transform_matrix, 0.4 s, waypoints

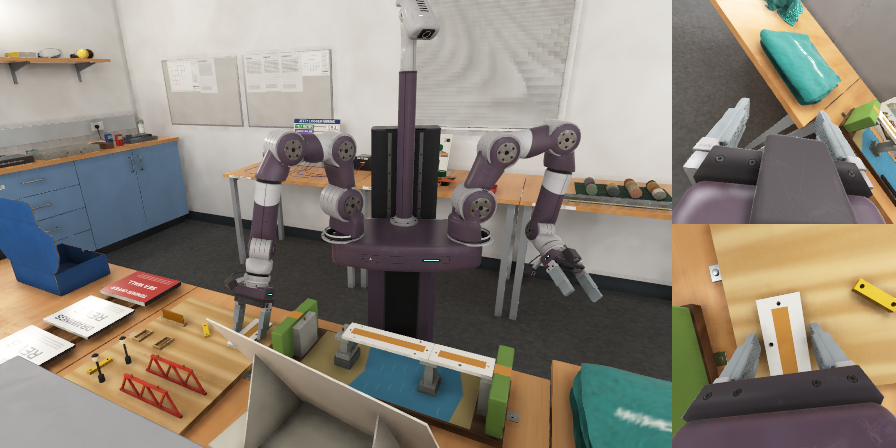R 324 -415 17, 37 -13 -92, -34 -94 0, 71. L 221 443 108, 89 22 -41, 38 -86 36, 94. Base. Camera 1200 -49 651, -93 -13 -35, -13 99 -3
right matrix: 0.865 -0.341 0.368 0.324 -0.315 -0.940 -0.130 -0.415 0.390 -0.004 -0.921 0.017; gripper: 0.071
left matrix: 0.272 0.375 0.886 0.221 0.468 -0.856 0.219 0.443 0.841 0.355 -0.408 0.108; gripper: 0.094
base: 0.000 0.000 0.000

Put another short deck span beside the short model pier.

right matrix: 0.865 -0.341 0.368 0.324 -0.315 -0.940 -0.131 -0.415 0.391 -0.003 -0.920 0.018; gripper: 0.065
left matrix: 0.272 0.375 0.886 0.221 0.467 -0.856 0.219 0.443 0.841 0.354 -0.409 0.108
